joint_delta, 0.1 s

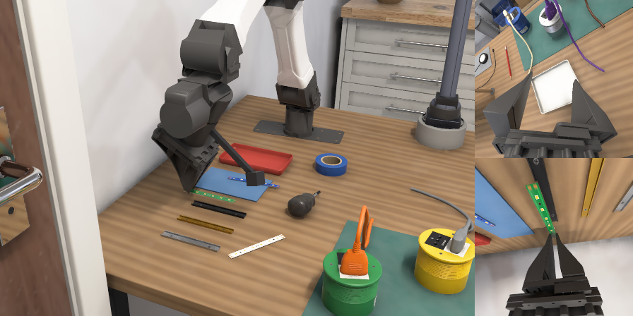R joints -10 24 96 60 120 85, 413 -408 814, -8 -49 -87, 99 -10 -4, 9. L joints -27 -56 156 38 65 115, 296 299 905, 73 -10 -67, -53 -70 -48, 75. Camera 1135 -68 1282, -84 -29 -46, -33 94 0

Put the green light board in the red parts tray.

R500429540505500500496
